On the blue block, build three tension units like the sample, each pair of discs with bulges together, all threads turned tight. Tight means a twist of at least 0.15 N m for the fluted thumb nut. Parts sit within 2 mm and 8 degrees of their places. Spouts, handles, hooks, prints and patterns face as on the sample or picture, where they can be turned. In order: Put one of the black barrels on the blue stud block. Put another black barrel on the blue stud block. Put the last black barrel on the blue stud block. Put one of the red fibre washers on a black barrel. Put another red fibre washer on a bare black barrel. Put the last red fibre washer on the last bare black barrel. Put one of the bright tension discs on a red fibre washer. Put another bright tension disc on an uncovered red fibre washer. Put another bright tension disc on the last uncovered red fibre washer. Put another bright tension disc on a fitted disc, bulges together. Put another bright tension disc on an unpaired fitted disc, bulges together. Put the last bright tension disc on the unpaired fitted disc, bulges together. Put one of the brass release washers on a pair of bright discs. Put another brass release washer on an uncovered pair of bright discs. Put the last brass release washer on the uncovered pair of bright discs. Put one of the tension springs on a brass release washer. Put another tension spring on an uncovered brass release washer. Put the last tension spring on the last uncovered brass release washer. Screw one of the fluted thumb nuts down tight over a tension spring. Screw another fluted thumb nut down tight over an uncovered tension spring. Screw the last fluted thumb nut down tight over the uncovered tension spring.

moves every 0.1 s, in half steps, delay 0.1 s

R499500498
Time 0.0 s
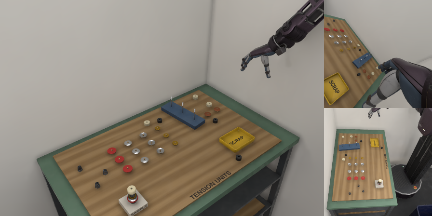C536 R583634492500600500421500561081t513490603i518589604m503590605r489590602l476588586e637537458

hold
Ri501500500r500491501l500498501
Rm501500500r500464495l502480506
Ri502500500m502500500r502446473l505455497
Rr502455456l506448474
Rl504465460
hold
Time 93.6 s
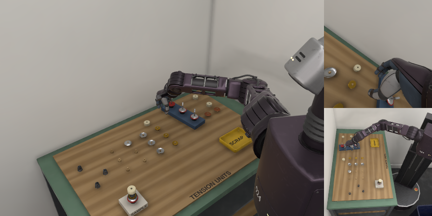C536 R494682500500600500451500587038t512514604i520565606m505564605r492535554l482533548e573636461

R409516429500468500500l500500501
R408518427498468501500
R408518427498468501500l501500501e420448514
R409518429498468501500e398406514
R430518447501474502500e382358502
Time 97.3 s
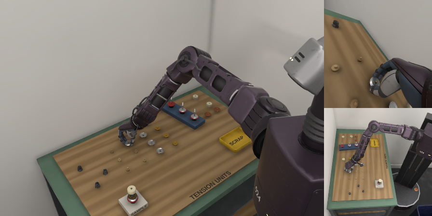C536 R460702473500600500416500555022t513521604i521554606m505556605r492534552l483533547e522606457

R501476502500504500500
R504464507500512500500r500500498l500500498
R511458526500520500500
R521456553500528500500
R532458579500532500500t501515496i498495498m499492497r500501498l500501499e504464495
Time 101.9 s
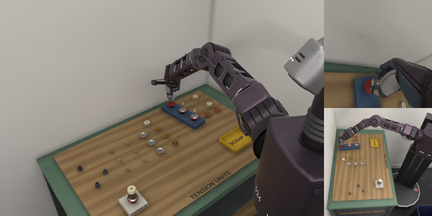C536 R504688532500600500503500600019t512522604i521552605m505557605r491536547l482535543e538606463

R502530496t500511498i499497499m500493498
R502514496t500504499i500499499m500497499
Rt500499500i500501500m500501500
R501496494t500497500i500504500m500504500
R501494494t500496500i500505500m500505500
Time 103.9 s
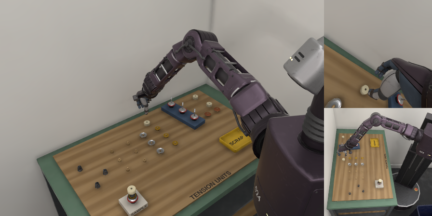C536 R475684501501600501452500588038t512514604i520565605m505565605r492534556l482533549e526591456

R522516383498466501500
R540516389500466500500e554498519
R553516395500466500500e549498515
R562518398498466501500e541494510
R564522413498468501500e534502510
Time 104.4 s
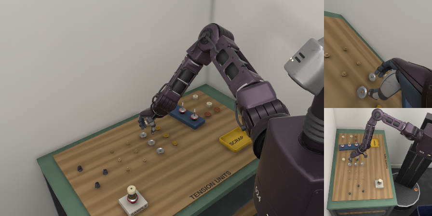C536 R483688473500600501429499570038t512514604i520565605m505565605r492534556l482533550e538590460

R557528432499472498500
R538532455499476498500
R520530476499482498500
R510518489500490500500
hold
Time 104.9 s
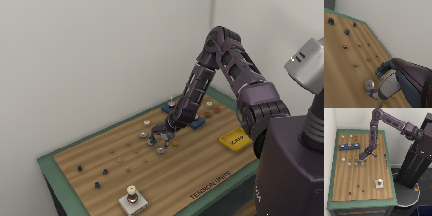C536 R493695460500600500415500553038t512514604i520565605m505565605r492534556l482533550e544593463

hold
hold
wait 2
R498500501
hold
hold
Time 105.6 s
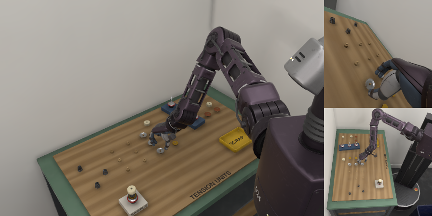C536 R493695461500600500415500553038t512514604i520565605m505565605r492534556l482533550e544593463

hold
R501512497
R501526497
R499530498
R499526498t500505500i500495500m500495500
R501516497
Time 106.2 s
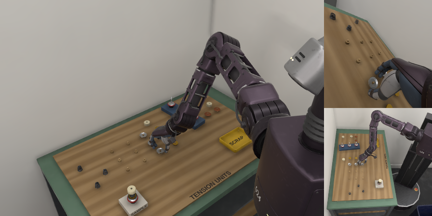C536 R493700461500600500415500553038t512514604i520565605m505565605r492534556l482533550e545598464

Rt500505500i500495500
R501502497t500504500i500495500m500495500
R499502498t500504500i500495500m501495500
Rt500504500i500495500
Rt500501500i500499500m501500500
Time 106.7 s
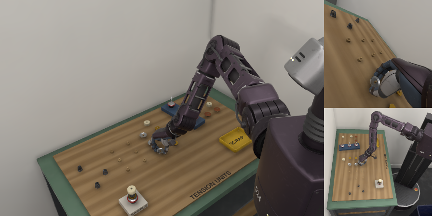C536 R493702461500600500415499553025t512519605i520557606m505557605r492534556l482533550e545601464

R501500497t501507498i500498499m500498499r500500499l500500499
Rt501512497i499495498m499495498r500500497l500500498
Rt502516496i499493498m499493497l501500498
Rl501500498
Ri499492498m500493498r500500498l501501498
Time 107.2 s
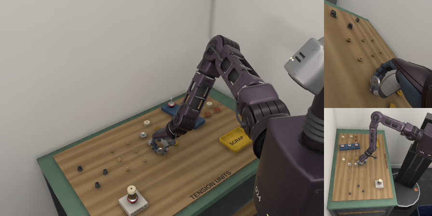C536 R493702461500600500415500553022t512521604i520557605m505556605r492534553l482533548e545601464

R499496498r500500498
R499488498r500500498l500500498
R500476500500504500500
R503466505500510500500m500494498r500500498l500500498
R507460524500516500500
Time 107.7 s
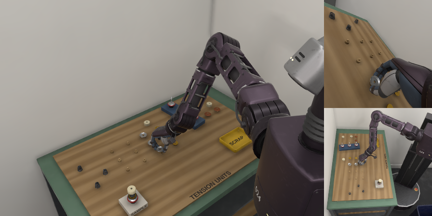C536 R493699461500600500416500555022t513521604i520557605m505556605r492534551l482533546e545598464

R515456552500522500500
R526456576500528500500r500501498l500501498
R537460590500532500500
R546464594500534500500
R554468591500534500500
